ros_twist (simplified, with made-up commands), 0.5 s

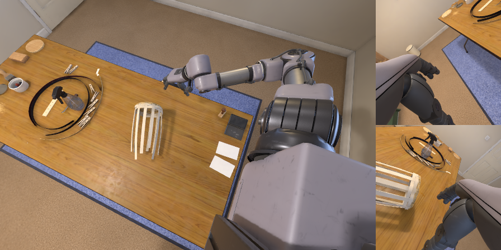R 407 -430 258, 0 0 -100, 100 0 0, 96, tips 15 -12 123, 26 105 124, 5 106 125, -16 106 122, -40 102 103. L 593 425 258, 0 0 -100, -100 0 0, 96, tips 15 12 123, 26 -105 124, 5 -106 125, -16 -106 122, -40 -102 103. Base. Head -67 69. Camera 182 -51 907, 14 -33 -93, -92 -40 0

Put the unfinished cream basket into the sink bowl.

right_twist: {linear: {x: 0.027, y: 0.016, z: -0.003}, angular: {x: 0.00, y: 0.00, z: -0.21}}
right_gripper: {position: 0.090}
right_thumb: {thumb_x: 0.000, thumb_y: 0.015, thumb_z: 0.002}
right_index: {index_x: -0.002, index_y: -0.015, index_z: 0.002}
right_middle: {middle_x: 0.000, middle_y: -0.016, middle_z: 0.000}
right_ring: {ring_x: 0.002, ring_y: -0.016, ring_z: 0.000}
right_little: {little_x: 0.002, little_y: -0.011, little_z: 0.006}
left_twist: {linear: {x: 0.000, y: 0.000, z: 0.000}, angular: {x: 0.00, y: 0.00, z: 0.00}}
left_gripper: {position: 0.096}
left_thumb: {thumb_x: 0.000, thumb_y: 0.000, thumb_z: 0.000}
left_index: {index_x: 0.000, index_y: 0.000, index_z: 0.000}
left_middle: {middle_x: 0.000, middle_y: 0.000, middle_z: 0.000}
left_ring: {ring_x: 0.000, ring_y: 0.000, ring_z: 0.000}
left_little: {little_x: 0.000, little_y: 0.000, little_z: 0.000}
cmd_vel: {linear: {x: 0.000, y: 0.000}, angular: {z: 0.000}}
head: {pan: 0.00, tilt: 0.00}
